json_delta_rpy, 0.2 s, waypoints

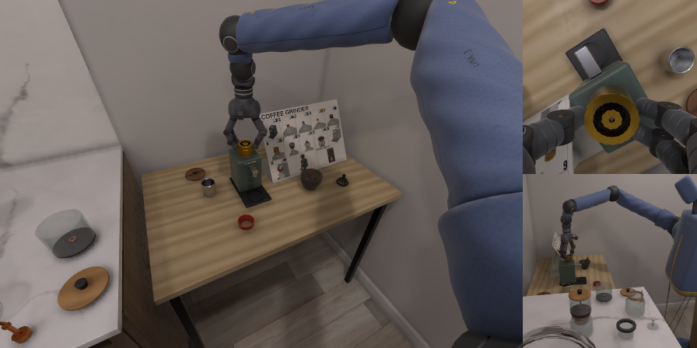R 866 -195 214, 1 0 -100, 45 90 1, 50, tips 0 -37 177, 15 37 178, -15 35 178. Base. Head -17 37. Camera 141 -31 634, 76 -23 -61, -30 -96 0

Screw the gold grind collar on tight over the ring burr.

{"arm": {"position": {"x": -2.2, "y": 1.8, "z": -0.6}, "rotation": {"roll": 0.1, "pitch": 0.6, "yaw": -24.0}, "grip": 0.24, "thumb": {"thumb_x": 0.0, "thumb_y": 15.1, "thumb_z": -3.8}, "index": {"index_x": 0.0, "index_y": -11.8, "index_z": -2.2}, "middle": {"middle_x": 0.0, "middle_y": -11.4, "middle_z": -2.6}}, "base": {"forward": 0.0, "left": 0.1, "turn_left": 0.0}, "head": {"pan": 0.1, "tilt": 0.1}}
